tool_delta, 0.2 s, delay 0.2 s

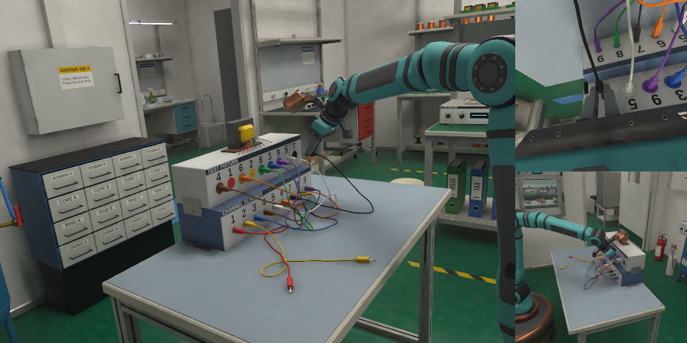R 151 301 1330, -46 82 34, -60 0 -80, 12. Camera 481, -2 26 97, 100 9 0

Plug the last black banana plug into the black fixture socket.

R491506516499500500488
